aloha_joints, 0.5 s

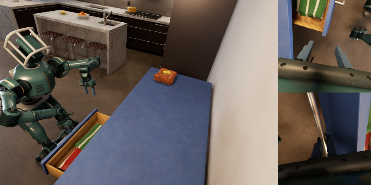R joints 101 36 -126 123 -125 62 10, 424 -141 743, 39 0 -92, 92 -1 39, 12. L joints 101 33 -79 106 -86 101 -17, 443 110 971, 17 1 -99, -99 0 -17, 59. Torso joints 272. Base. Camera 1119 -767 1761, -25 78 -57, 93 36 10
[1.761, 0.583, -1.384, 1.847, -1.500, 1.767, -0.299, 0.54, 1.762, 0.628, -2.199, 2.148, -2.188, 1.082, 0.178, 0.11, 0.272, 0.000, 0.000, 0.000]

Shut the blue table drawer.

[1.762, 0.582, -1.384, 1.842, -1.499, 1.768, -0.302, 0.54, 1.727, 0.594, -2.208, 2.015, -2.387, 1.039, 0.216, 0.00, 0.271, 0.000, 0.000, 0.000]
